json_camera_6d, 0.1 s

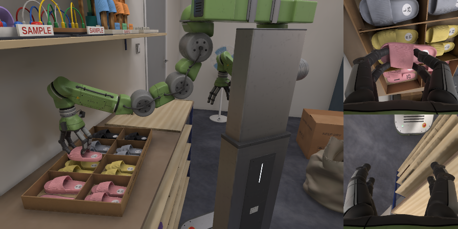R 306 -88 1397, -1 93 36, -92 13 -38, 126, tips 18 -74 147, 18 74 147, -18 74 147, -18 -74 147. L -383 141 912, 11 94 34, 97 -2 -26, 49, tips 18 33 146, 18 -32 146, -18 -32 147, -18 32 146. Base. Camera 575, 1 -93 -36
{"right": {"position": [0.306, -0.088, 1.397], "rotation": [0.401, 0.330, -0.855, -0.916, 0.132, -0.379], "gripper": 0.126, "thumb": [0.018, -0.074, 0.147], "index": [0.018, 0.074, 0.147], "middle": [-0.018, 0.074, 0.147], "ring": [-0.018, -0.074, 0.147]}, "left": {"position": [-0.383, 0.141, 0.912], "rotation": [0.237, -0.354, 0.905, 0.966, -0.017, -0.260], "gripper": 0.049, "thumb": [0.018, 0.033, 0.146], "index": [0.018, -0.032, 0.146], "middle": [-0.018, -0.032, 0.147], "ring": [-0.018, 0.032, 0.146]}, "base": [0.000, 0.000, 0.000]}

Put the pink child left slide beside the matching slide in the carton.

{"right": {"position": [0.306, -0.088, 1.397], "rotation": [0.401, 0.329, -0.855, -0.916, 0.134, -0.378], "gripper": 0.126, "thumb": [0.018, -0.074, 0.147], "index": [0.018, 0.074, 0.147], "middle": [-0.018, 0.074, 0.147], "ring": [-0.018, -0.074, 0.147]}, "left": {"position": [-0.398, 0.156, 0.887], "rotation": [0.117, -0.354, 0.928, 0.989, -0.045, -0.142], "gripper": 0.034, "thumb": [0.018, 0.030, 0.146], "index": [0.018, -0.028, 0.145], "middle": [-0.018, -0.029, 0.145], "ring": [-0.018, 0.029, 0.146]}, "base": [0.000, 0.000, 0.000]}
